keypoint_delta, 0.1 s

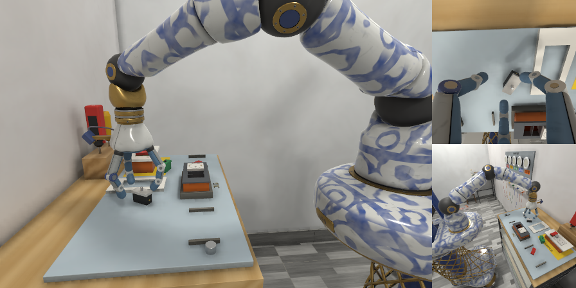R -185 236 486, -1 100 0, 43 0 90, 64, tips 0 -40 146, 34 20 147, -35 20 146. Base. Camera 302, 0 27 96, 100 -1 0

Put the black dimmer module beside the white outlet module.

R499504500498501497502501505t500500500i500501500m499501500 B500500500
